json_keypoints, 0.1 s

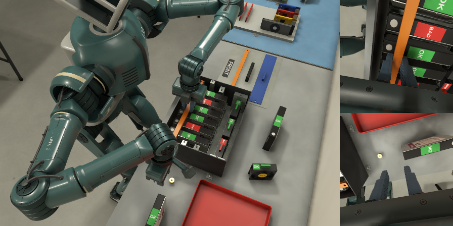R 348 -299 192, 0 0 -100, 0 -100 0, 32. L 309 13 122, 0 -1 -100, 100 -1 0, 15. Base. Camera 514 -627 1017, -23 54 -81, 92 39 -1
{"right": {"points": [347.6, -299.1, 311.9, 347.6, -273.5, 191.8, 347.4, -325.1, 191.9]}, "left": {"points": [308.9, 13.8, 241.6, 326.8, 12.7, 121.6, 291.4, 13.1, 121.6]}, "base": [0.0, 0.0, 0.000]}

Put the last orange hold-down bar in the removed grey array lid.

{"right": {"points": [347.4, -299.1, 312.0, 347.4, -273.4, 191.9, 347.2, -325.1, 192.0]}, "left": {"points": [308.7, 13.7, 245.2, 318.8, 12.8, 125.2, 298.8, 13.1, 125.2]}, "base": [0.0, 0.1, 0.000]}
